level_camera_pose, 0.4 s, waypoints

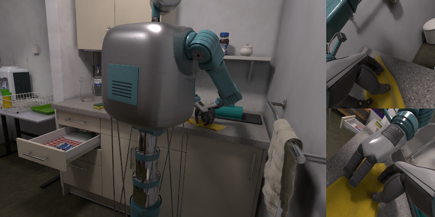R 314 391 1262, -4 100 0, -73 -3 68, 42, tips 15 18 125, 21 75 125, 4 75 125. L 264 390 1210, 4 100 0, -74 3 68, 42, tips 15 -18 125, 22 -75 125, 4 -75 125. Base. Camera 706, 1 25 97, 100 -5 0
R579598565496600500427497568042t500500500i500500500m500500500 L566597552504600500426503568042t500500500i500500500m500500500 B500500500

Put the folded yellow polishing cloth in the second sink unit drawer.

R578599565496600500427497568042i500501500m500501501 L566598552504600500426503568042t500501500m500499500
